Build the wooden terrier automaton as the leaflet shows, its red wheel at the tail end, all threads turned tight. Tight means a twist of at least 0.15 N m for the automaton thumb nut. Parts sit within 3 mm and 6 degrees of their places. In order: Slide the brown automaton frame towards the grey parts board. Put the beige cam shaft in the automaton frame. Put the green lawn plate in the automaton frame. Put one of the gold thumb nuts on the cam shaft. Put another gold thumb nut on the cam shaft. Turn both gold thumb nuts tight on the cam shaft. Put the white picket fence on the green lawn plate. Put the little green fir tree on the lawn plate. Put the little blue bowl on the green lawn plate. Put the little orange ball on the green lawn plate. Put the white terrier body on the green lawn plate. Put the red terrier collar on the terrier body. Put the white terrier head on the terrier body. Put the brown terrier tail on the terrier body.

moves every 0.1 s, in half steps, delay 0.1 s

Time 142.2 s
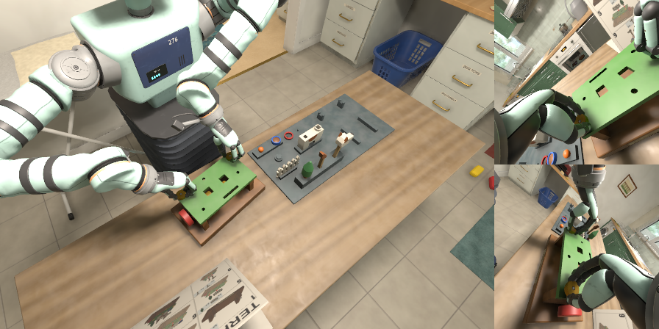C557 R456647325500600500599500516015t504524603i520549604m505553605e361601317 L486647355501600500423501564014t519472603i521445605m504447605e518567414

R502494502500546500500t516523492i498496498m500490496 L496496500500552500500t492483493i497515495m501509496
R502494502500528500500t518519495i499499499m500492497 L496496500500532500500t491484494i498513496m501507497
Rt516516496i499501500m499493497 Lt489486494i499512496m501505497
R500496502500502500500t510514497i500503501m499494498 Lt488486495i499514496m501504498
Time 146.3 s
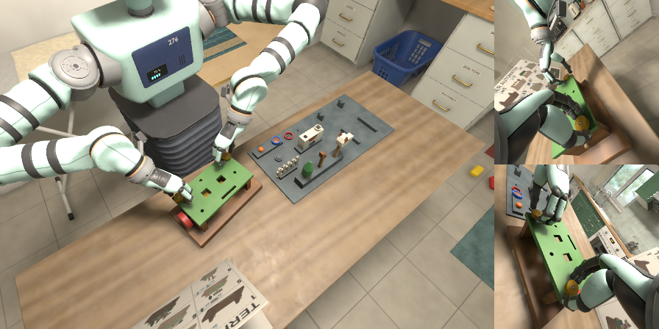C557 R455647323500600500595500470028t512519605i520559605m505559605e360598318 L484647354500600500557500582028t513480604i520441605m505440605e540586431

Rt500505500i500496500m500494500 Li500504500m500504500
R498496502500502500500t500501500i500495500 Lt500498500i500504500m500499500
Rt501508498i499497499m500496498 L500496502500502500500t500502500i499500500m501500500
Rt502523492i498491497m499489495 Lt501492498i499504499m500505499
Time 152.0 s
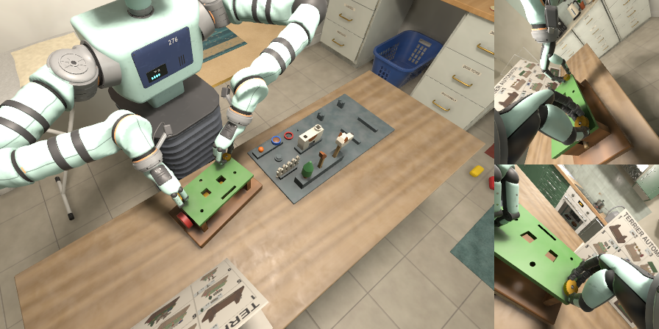C557 R455647323501600500554500416015t508525604i521552605m505553605e375600313 L484647354500600500557500582017t513475604i520446605m505444605e540587431

R500496500498532500500t509509498i498496499m500495498
R498496500m500494498 Lt500488496i499506498m500509497
Rt510515496i498494499m500493498 Lt501486496i499507498
Rt510519494i498492497m500492497 Lt501485495m500509497
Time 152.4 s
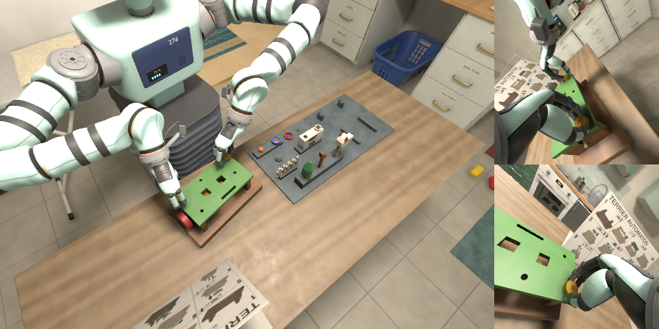C557 R455647322500600499537499407017t511523604i520553605m505553605e379599312 L484647354500600500557500582017t513474604i520446605m506444605e540587431

Rt507515496i498493498m500494498 Lt501488497i499505499m499508498
R500496504500502500500t502505499i500498499m500498499 L500496504500502500500t500496499i499502500m500503499
Rt500499500i500501500m500501500 Lt500501500i500499500m500499500
Rt500498500i500501500m500502500 Lt500501500i500499500
R500498504t501498500i500502500m500502500 Lt500502500i500498500m500498500
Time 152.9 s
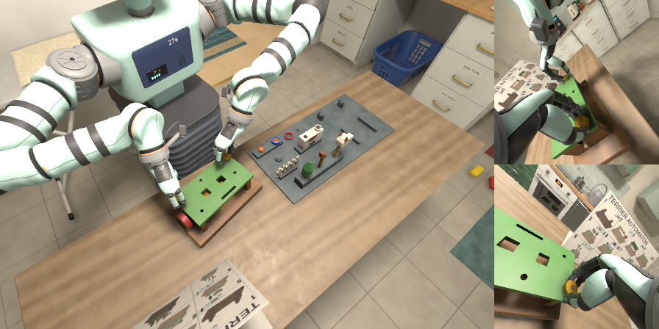C557 R455647322500600499537499407021t510521604i520554605m505555605e379599312 L484647354500600500558500582020t513476604i520444605m506443606e540587431

Rt501497500i500503500m500503500 Lt500502500i500498500m500498500
Rt501495500i500506500m500505500 Lt500503500i500497500m500497500
Rt502497500
Rt502499500 Lt500503500
Li500499500
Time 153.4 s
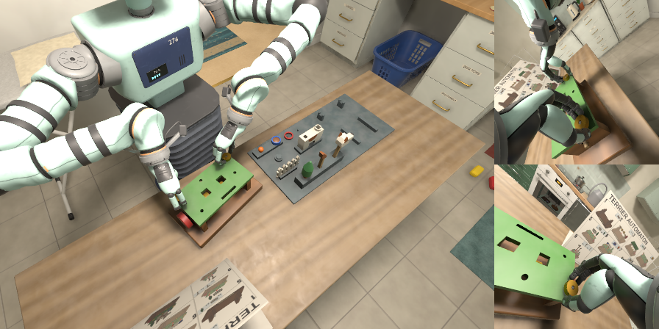C557 R455647323500600499537499407029t511518604i520560605m505559605e379599312 L484647354500600500558500582026t513479604i520442605m506440606e540587431

Lt500502500i500499500
R500494504 L498494502t500498500i500502500m500504499
R500480502500498500500 L500482502500498500500t501493499i499503500
R498466502500492500500 L502468504500492500500t500499500i500502500m500503500
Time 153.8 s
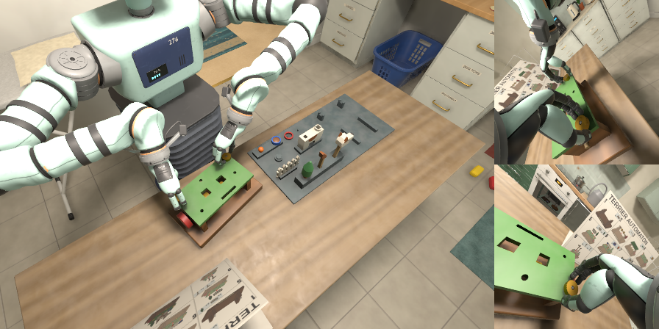C557 R455645323500600500537500407030t512518604i520560605m505560605e379598312 L484645354500600500557500582024t513478604i520442605m506442605e540586431

R494458499500482500500 L515464505498480500500t501492498i499504499m500504499
R489456495502470500500 L531468505498470500500t500502501i500501500m500501500
R483458490500464500500 L543480506500466500500i500499500
R476462482500464500500 L549492505500464500500t499504501i500499500
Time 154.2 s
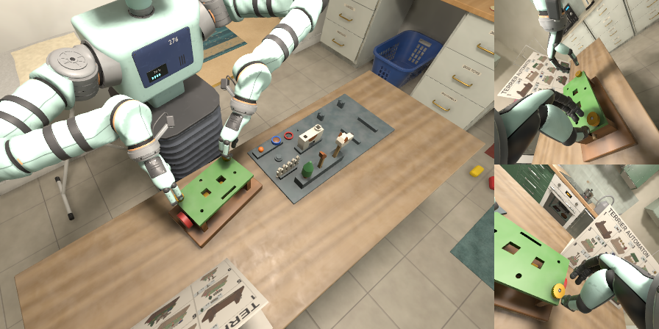C557 R453636321500600500555500417030t512518604i520560605m505560605e369594315 L490639355499600500539500592020t513476604i520444605m506444605e541580436

R472468479500464500500 L553500505500462498500i500499500
R468472477500462500500 L555504505500462498500m500499500
R465474475500462500500 L553506505500464500500
R465476473500462500500 L551506505500464500500
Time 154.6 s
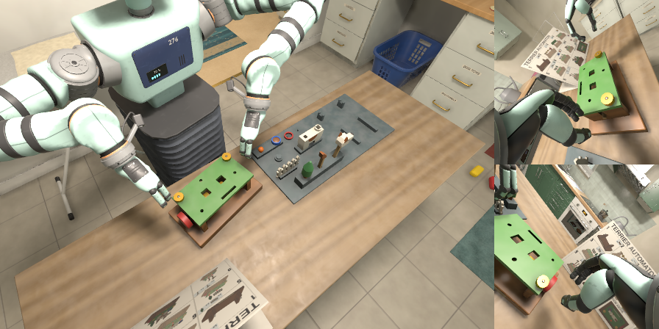C557 R446631315500600500577500436030t512518604i520560605m505560605e354588322 L502640355499600500511500599022t513478604i520444605m506443605e542578440

R465480473500462500500 L553506505500462498500
R465482473500462500500 L553504505500462498500
R465484473500462500500 L553506505500464500500e499492506
R463486471500462500500 L553506505500464500500e498492504
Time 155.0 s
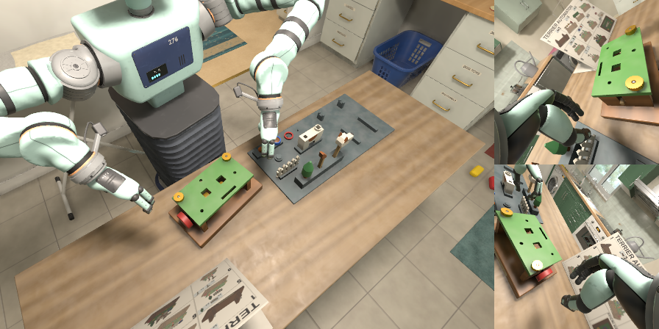C557 R438627309500600500592500461030t512518604i520560605m505560605e344581331 L514642356500600500482500598022t513478604i520444605m506443605e543576443

R463488471500462500500 L551508507500464498500e500500502
R463488471500462500500 L551512507500462498500
R463490471500462500500 L547520505500462500500
R463494473500462500500 L541526504500464498500
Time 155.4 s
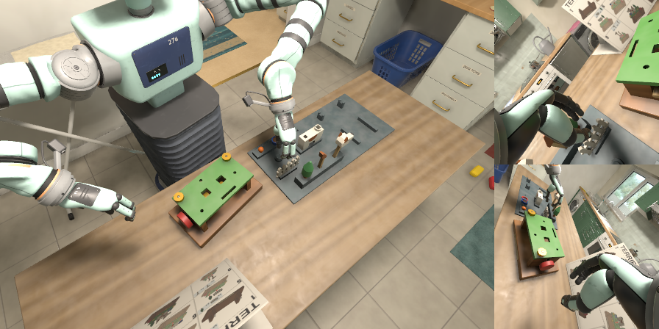C557 R430625301500600501599500489030t512518604i520560605m505560605e342577335 L526646357499600500455500589022t513478604i520444605m506443605e543577443

R465502473498464500500 L526526503500472498500
R467512475498464502500 L512522503500480500500
R477516486500470502500 L504512504500488500500
R487518495500478500500
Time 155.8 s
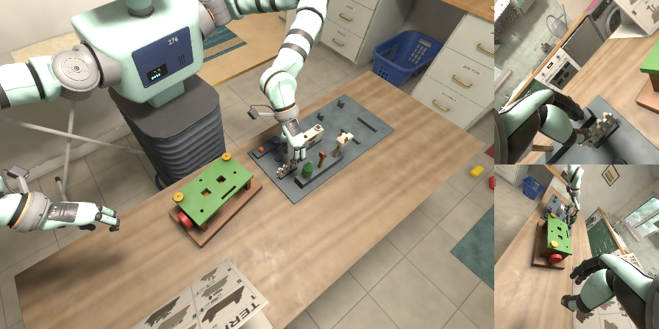C557 R423628296500600501599500515030t512518604i520560605m505560605e343579333 L530651357500600500441500580022t513478604i520444605m506443605e543579440

R496510500498488500500
hold
hold
hold
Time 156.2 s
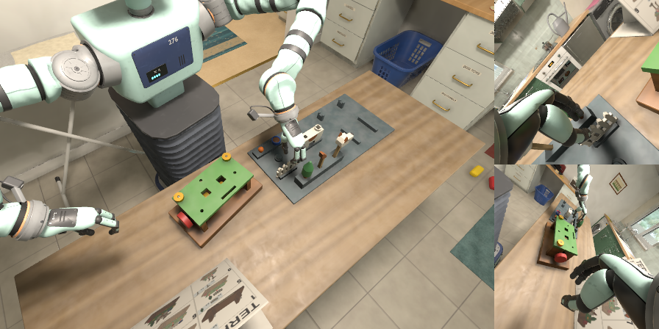C557 R423629295500600500598500520030t512518604i520560605m505560605e343580332 L530651357500600500441500580022t513478604i520444605m506443605e543579440

L500516502
L502536502
L502538504
L500532504
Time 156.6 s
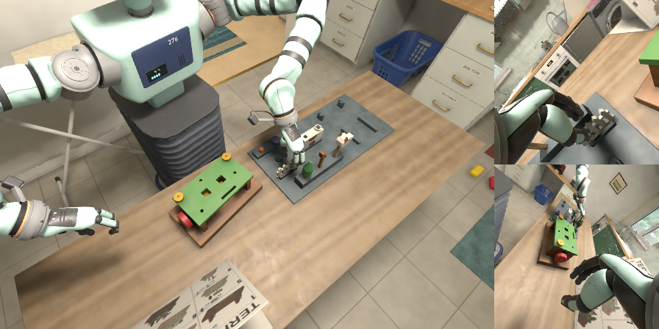C557 R423629295500600500598500520030t512518604i520560605m505560605e343580332 L530658357500600500441500580022t513478604i520443605m506443605e543583439

L500526504
L498520504
L498510502500502498500
hold
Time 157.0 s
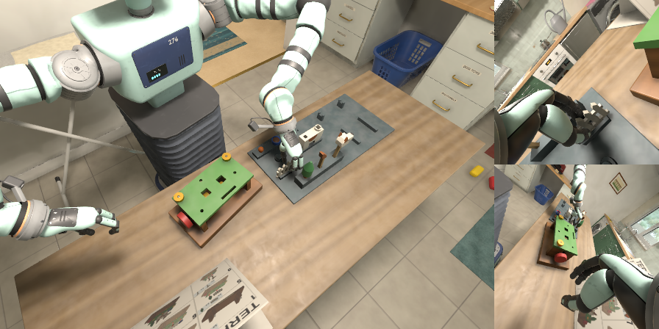C557 R423629295500600500598500520030t512518604i520560605m505560605e343580332 L530662357500600500441500581022t513478604i520443605m506443605e544586438

hold
Lt500497500i500502500m500502500
Lt500495500i500504500m500505500
Lt500495500
Lt500495500i500504500m500505500
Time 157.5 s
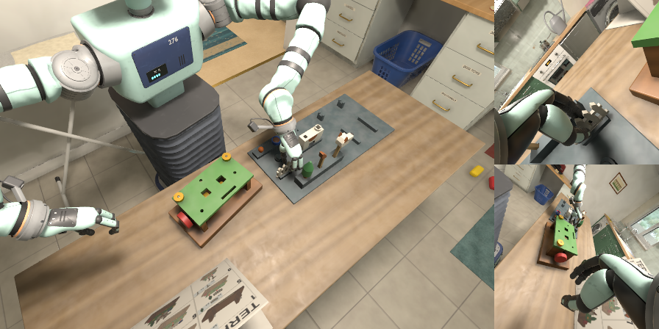C557 R423629295500600500598500520030t512518604i520560605m505560605e343580332 L530662357501600500441500581017t513475604i520446605m506446605e544586438

Lt500496500i500504500m500505500
Lt500496500i500504500m500505500
Lt500496500i500504500m500505500
Lt500496500i500504500m500505500
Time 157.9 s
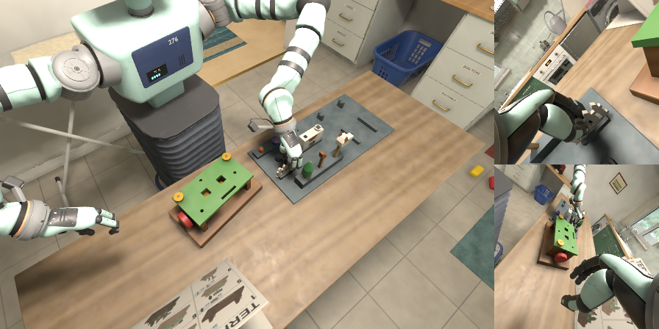C557 R423629295500600500598500520030t512518604i520560605m505560605e343580332 L530662357501600500441500581007t513471605i520450605m506452605e544586438

L500498504t500499500i500504500m500501500
Lt500501500i500505500
Lt500497499i500501500m499502499
Lt500492498i499501499m499504499
